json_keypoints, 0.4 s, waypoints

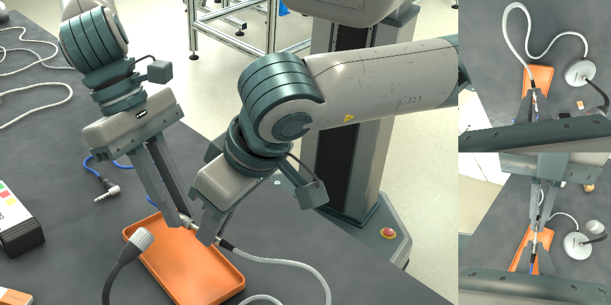R 737 119 99, 1 50 -87, 100 -3 0, 15. L 739 177 101, 0 -36 -93, 100 -2 0, 11. Camera 1125 499 608, -64 -48 -60, -60 80 0
{"right": {"points": [735.9, 59.5, 203.4, 720.1, 119.6, 99.2, 754.9, 118.6, 99.2]}, "left": {"points": [739.0, 220.9, 212.8, 754.4, 176.9, 101.1, 722.9, 177.4, 101.0]}}

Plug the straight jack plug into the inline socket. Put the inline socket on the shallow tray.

{"right": {"points": [734.2, 62.5, 203.2, 726.7, 123.2, 99.5, 746.7, 122.5, 99.6]}, "left": {"points": [739.4, 194.4, 212.5, 749.1, 149.7, 101.1, 729.1, 150.0, 101.0]}}
